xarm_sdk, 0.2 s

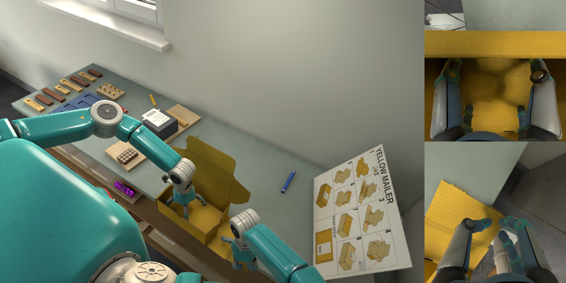R 327 -358 828, -2 -13 -99, -97 25 -1, 20, tips 0 -17 123, 17 0 123, 0 17 124, -99 0 106. L 383 -73 812, 0 0 -100, 73 69 0, 126, tips 0 73 123, 73 0 123, 0 -73 123, -73 0 123. Base. Camera -2 -419 1699, 59 37 -72, 56 -83 3
right.set_servo_cartesian([326.6, -357.9, 827.9, -179.5, -7.7, -104.5])
right.set_gripper_position(135)
right.move_thumb(0.0, -16.7, 123.5)
right.move_index(17.0, 0.0, 123.5)
right.move_middle(0.0, 16.8, 123.6)
right.move_ring(-99.0, 0.0, 105.9)
left.set_servo_cartesian([382.5, -72.7, 812.4, -180.0, 0.2, 133.4])
left.set_gripper_position(850)
left.move_thumb(0.0, 72.7, 123.0)
left.move_index(73.0, 0.0, 122.9)
left.move_middle(0.0, -72.9, 123.3)
left.move_ring(-72.8, 0.0, 123.4)
base.move(0.0, 0.0, 0.0)

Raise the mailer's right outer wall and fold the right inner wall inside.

right.set_servo_cartesian([287.7, -369.0, 822.7, -179.8, -4.0, -109.5])
right.set_gripper_position(134)
right.move_thumb(0.0, -16.8, 123.1)
right.move_index(16.7, 0.0, 123.4)
right.move_middle(0.0, 16.4, 123.5)
right.move_ring(-99.8, 0.0, 105.0)
left.set_servo_cartesian([382.7, -72.1, 802.0, -180.1, 0.1, 133.5])
left.set_gripper_position(791)
left.move_thumb(0.0, 67.0, 125.0)
left.move_index(63.0, 0.0, 126.2)
left.move_middle(0.0, -64.9, 125.3)
left.move_ring(-70.5, 0.0, 124.2)
base.move(-0.1, 0.0, 0.0)
